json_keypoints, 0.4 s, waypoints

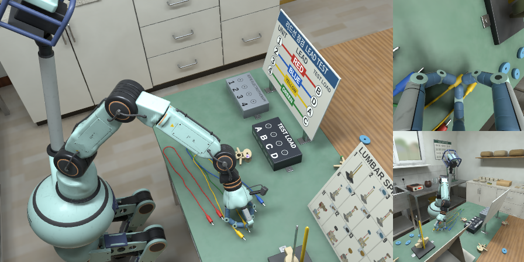R 450 -432 6, 6 -52 -85, -81 -52 26, 12, tips 0 -13 132, 13 8 132, -11 7 133. Base. Camera 178 -1123 1322, 15 65 -74, 94 -32 -10
{"arm": {"points": [443.0, -369.4, 108.0, 463.0, -423.3, 1.4, 437.0, -440.1, 9.9], "thumb": [0.0, -13.5, 132.2], "index": [13.0, 7.6, 131.8], "middle": [-11.4, 7.4, 132.8]}, "base": [0.0, 0.0, 0.000]}

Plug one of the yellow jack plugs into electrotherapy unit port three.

{"arm": {"points": [443.1, -370.3, 124.9, 457.5, -427.3, 19.8, 441.3, -437.7, 25.1], "thumb": [0.0, -9.1, 129.9], "index": [6.1, 3.9, 128.7], "middle": [-5.1, 3.0, 128.3]}, "base": [0.1, 0.0, 0.000]}
